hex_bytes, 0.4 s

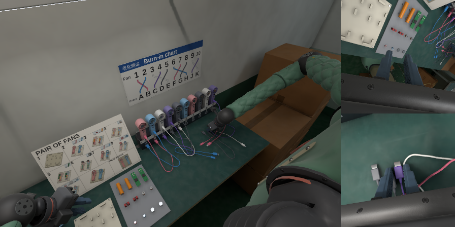R 217 822 767, -27 88 39, 83 0 56, 21. L -324 588 217, 31 87 39, 54 -50 68, 24. Base. Camera 842, -4 66 75, 100 5 0

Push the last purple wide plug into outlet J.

7C57FD7F47F28017FEFFF800800800800800800C83800800800
